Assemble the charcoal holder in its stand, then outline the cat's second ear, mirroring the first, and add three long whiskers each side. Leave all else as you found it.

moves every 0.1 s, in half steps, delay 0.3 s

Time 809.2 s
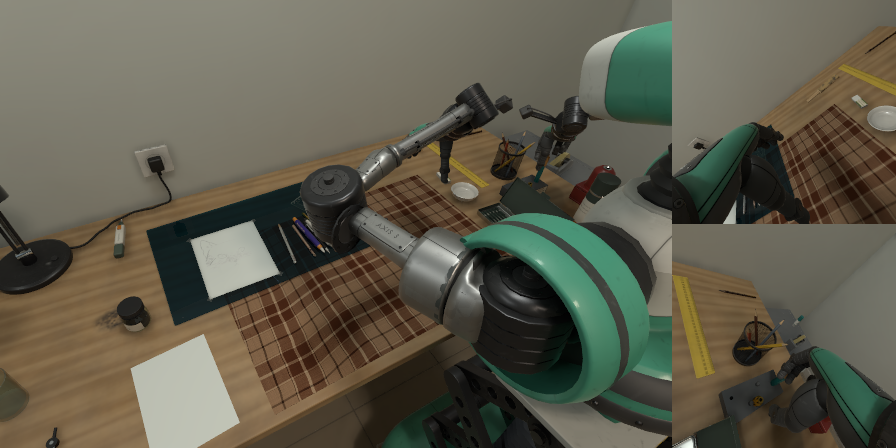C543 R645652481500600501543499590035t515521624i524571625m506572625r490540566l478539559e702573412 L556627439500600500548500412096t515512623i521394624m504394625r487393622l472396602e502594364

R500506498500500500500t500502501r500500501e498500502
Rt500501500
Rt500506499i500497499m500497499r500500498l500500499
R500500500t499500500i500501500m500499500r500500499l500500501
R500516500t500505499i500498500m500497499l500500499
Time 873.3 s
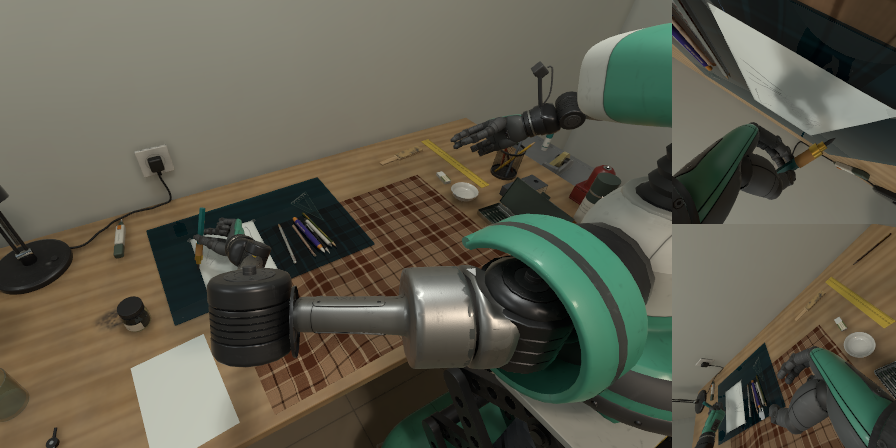C543 R575616449409529472491554584038t515520624i524573625m506573625r490540566l479539559e702584414 L424662412405505532470448420008t516465624i525443626m506442625r490457556l478458551e478593314

L540528545
L558524546
L561510532
L565500524
L563496516t504477491m499512495e503496518
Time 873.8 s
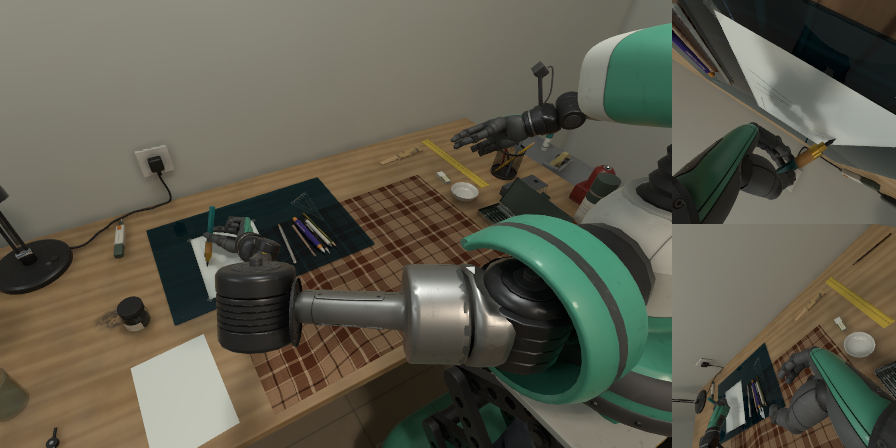C543 R575616449409529472491554584038t515520624i524573625m506573625r490540566l479539559e702584414 L429666418405505532470448420008t515465624i525443626m506442625r490457556l478458551e479595319

L544482496e498486496
L517470475e493480468
L476474457e492484450
L444484448e494490448
L426494447
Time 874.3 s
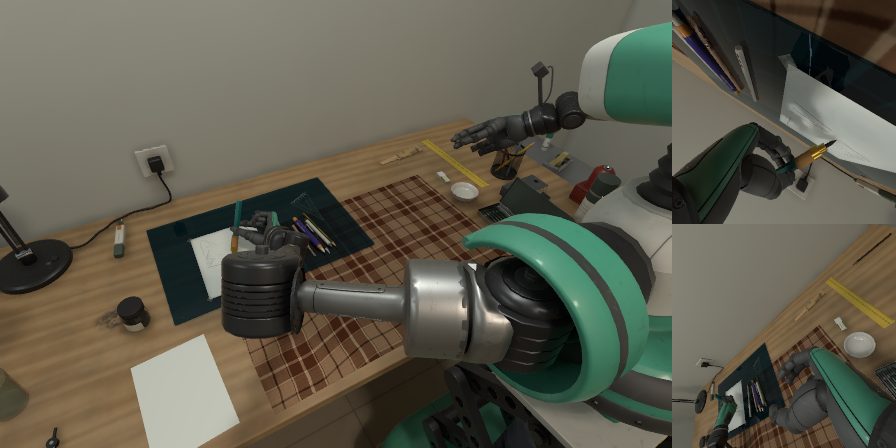C543 R575616449409529472491554584038t515520624i524573625m506573625r490540566l479539559e702584414 L443664421405505532470448420008t515465624i525443626m506442625r490457556l478458551e480595323

L430506452
L468522489
L507530530
L540522549
L554508544
